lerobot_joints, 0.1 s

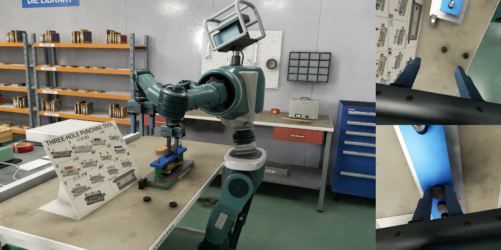R joints 82 8 -103 110 -102 79 15, 303 42 116, 0 1 -100, -100 1 0, 25. L joints 76 83 -63 132 -83 100 -41, 314 324 270, 0 0 -100, -100 0 0, 64. Torso joints 471. Base. Camera -254 1420 561, 32 -92 -21, -94 -34 2
{"right_j1.pos": 82.3, "right_j2.pos": 7.7, "right_j3.pos": -102.7, "right_j4.pos": 109.9, "right_j5.pos": -102.1, "right_j6.pos": 79.0, "right_j7.pos": 15.0, "right_grip.pos": 22, "left_j1.pos": 75.7, "left_j2.pos": 82.8, "left_j3.pos": -63.3, "left_j4.pos": 131.7, "left_j5.pos": -82.9, "left_j6.pos": 100.3, "left_j7.pos": -41.0, "left_grip.pos": 59, "t1.pos": 471.1, "forward.pos": 0.0, "left.pos": 0.0, "turn_left.pos": 0.0}

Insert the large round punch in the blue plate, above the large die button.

{"right_j1.pos": 82.1, "right_j2.pos": 7.8, "right_j3.pos": -103.0, "right_j4.pos": 110.0, "right_j5.pos": -102.4, "right_j6.pos": 78.8, "right_j7.pos": 15.0, "right_grip.pos": 32, "left_j1.pos": 77.3, "left_j2.pos": 74.2, "left_j3.pos": -66.5, "left_j4.pos": 129.0, "left_j5.pos": -85.4, "left_j6.pos": 100.3, "left_j7.pos": -31.6, "left_grip.pos": 44, "t1.pos": 471.8, "forward.pos": 0.0, "left.pos": 0.1, "turn_left.pos": 0.0}
